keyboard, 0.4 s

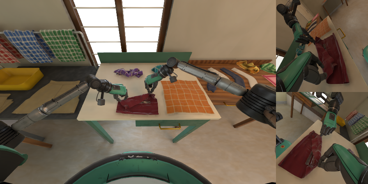R 79 461 385, 0 100 -8, -100 1 4, 0, tips 14 39 126, 17 52 126, 6 45 63, -11 43 56, -22 42 51. L -100 482 338, -1 99 11, -96 2 -30, 7, tips 15 -31 124, 15 -63 125, 7 -44 75, -10 -40 66, -22 -39 58. Base. Head 0 48. Camera 1393, 0 77 64, 100 0 0

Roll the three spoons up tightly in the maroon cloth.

L> d13 s17 k3 q13 l3 thumb -1 -1 0
